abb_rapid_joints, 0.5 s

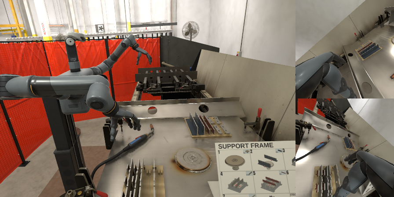R joints 85 140 -88 122 138 -63 -54, 358 -471 344, 0 0 -100, 72 70 0, 96, tips 17 -13 122, 29 106 123, 6 107 125, -18 107 121. L joints 47 87 -5 118 86 -95 39, 516 324 530, 0 2 -100, -100 3 0, 94, tips 17 9 123, 29 -101 125, 6 -102 125, -18 -102 121. Torso joints 864. Base. Camera 423 -1101 714, 7 94 -34, 99 -10 -5
T_ROB_R: MoveAbsJ [85.0,140.0,-87.8,121.6,137.7,-63.4,-54.0], vmax, fine, tool0;
T_ROB_R: g_MoveTo 96.0;
T_ROB_R: Set_thumb [16.9,-12.7,121.9];
T_ROB_R: Set_index [29.1,106.0,123.5];
T_ROB_R: Set_middle [5.6,107.0,124.6];
T_ROB_R: Set_ring [-18.0,106.8,121.1];
T_ROB_L: MoveAbsJ [46.7,87.4,-5.1,117.9,86.5,-95.5,39.2], vmax, fine, tool0;
T_ROB_L: g_MoveTo 93.6;
T_ROB_L: Set_thumb [17.0,8.8,123.1];
T_ROB_L: Set_index [28.5,-100.7,124.8];
T_ROB_L: Set_middle [5.6,-102.0,124.6];
T_ROB_L: Set_ring [-17.5,-101.8,121.1];
Set_torso [864.3];
Set_base [0.0,0.0,0.0];

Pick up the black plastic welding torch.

T_ROB_R: MoveAbsJ [85.0,139.9,-87.8,121.5,137.7,-63.4,-54.0], vmax, fine, tool0;
T_ROB_R: Set_thumb [16.8,-12.7,121.9];
T_ROB_L: MoveAbsJ [51.1,80.8,-15.3,130.8,80.5,-94.5,44.8], vmax, fine, tool0;
T_ROB_L: g_MoveTo 49.9;
T_ROB_L: Set_thumb [17.1,-14.6,123.7];
T_ROB_L: Set_index [26.4,-77.1,124.7];
T_ROB_L: Set_middle [5.6,-78.5,124.6];
T_ROB_L: Set_ring [-15.5,-78.1,121.1];
Set_base [0.3,0.0,0.0];
